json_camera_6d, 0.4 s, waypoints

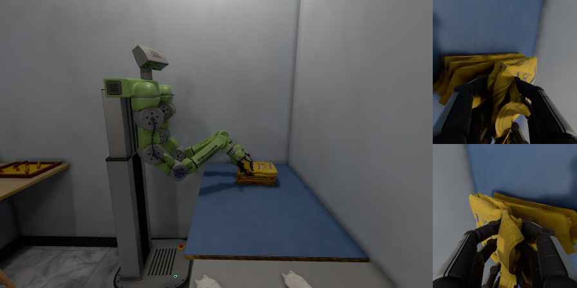R 210 151 1333, 73 64 23, -68 70 21, 4, tips 18 -3 146, 18 16 146, -18 14 147, -18 -6 147. L 215 125 1442, 72 69 3, 68 -70 -21, 3, tips 19 2 147, 18 -17 146, -18 -8 148, -18 11 147. Base. Camera 563, -1 -97 -24
{"right": {"position": [0.210, 0.151, 1.333], "rotation": [0.026, 0.308, -0.951, -0.678, 0.704, 0.209], "gripper": 0.004, "thumb": [0.018, -0.003, 0.146], "index": [0.018, 0.016, 0.146], "middle": [-0.018, 0.014, 0.147], "ring": [-0.018, -0.006, 0.147]}, "left": {"position": [0.215, 0.125, 1.442], "rotation": [0.126, -0.170, 0.977, 0.679, -0.703, -0.210], "gripper": 0.003, "thumb": [0.019, 0.002, 0.147], "index": [0.018, -0.017, 0.146], "middle": [-0.018, -0.008, 0.148], "ring": [-0.018, 0.011, 0.147]}, "base": [0.000, 0.000, 0.000]}

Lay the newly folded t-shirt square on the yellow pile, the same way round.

{"right": {"position": [0.208, 0.155, 1.334], "rotation": [0.027, 0.308, -0.951, -0.677, 0.706, 0.209], "gripper": 0.000, "thumb": [0.018, 0.025, 0.127], "index": [0.018, -0.025, 0.119], "middle": [-0.018, -0.031, 0.117], "ring": [-0.018, 0.036, 0.115]}, "left": {"position": [0.213, 0.129, 1.443], "rotation": [0.126, -0.170, 0.977, 0.678, -0.705, -0.210], "gripper": 0.000, "thumb": [0.018, -0.028, 0.126], "index": [0.018, 0.024, 0.120], "middle": [-0.018, 0.038, 0.112], "ring": [-0.018, -0.033, 0.115]}, "base": [0.000, 0.000, 0.000]}
